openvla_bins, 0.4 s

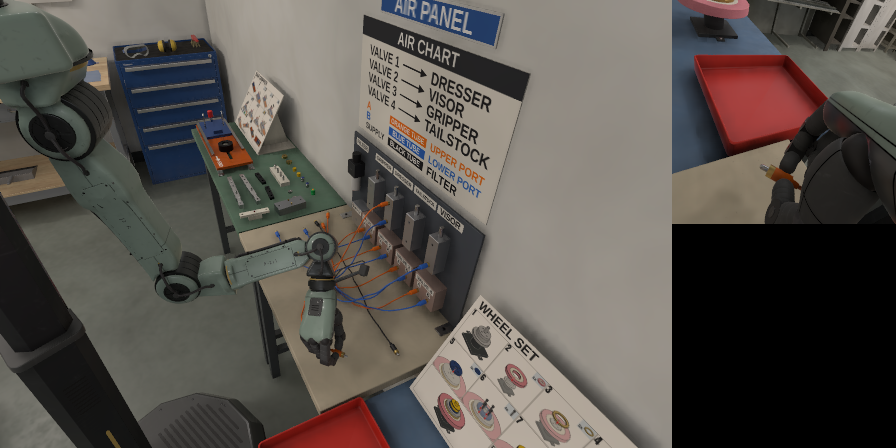R 1 313 960, 27 83 49, -38 55 -74, 0, tips 22 41 129, 25 68 131, 8 53 79, -14 51 70. Base. Camera 889, 1 -80 -60

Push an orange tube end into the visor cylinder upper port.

146 68 106 129 90 99 0 128 129 127 128 127 127 128 129 126 128 129 126 128 128 128
